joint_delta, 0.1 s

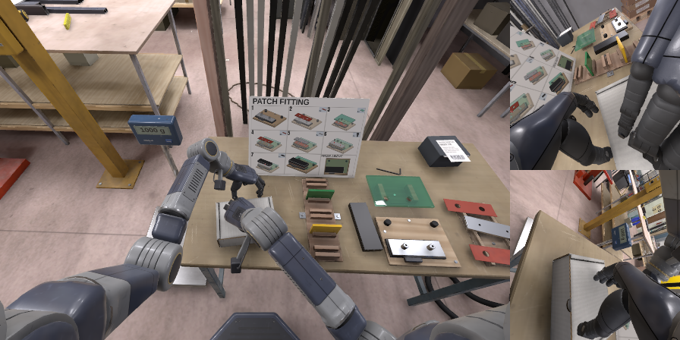R joints -12 5 -31 100 -7 -65 -20, 409 31 912, 27 -24 -93, 55 83 -5, 83, tips 15 0 124, 21 96 127, 4 99 125, -12 99 122, -28 100 105. L joints -3 37 -10 52 42 -80 -65, 525 26 882, -14 -3 -99, -25 97 1, 65, tips 19 -7 125, 24 -87 126, 7 -87 126, -10 -40 66, -21 -39 59. Torso joints 706. Base. Head 0 52. Camera 109 0 1560, 61 0 -79, 0 -100 0

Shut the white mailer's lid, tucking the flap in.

R505505506561508438484483t500513500i500493498m500488500r500488500l500491503 L502513501491501495499502t498500500i500502500m499502500r500500500l500500500 B500500500
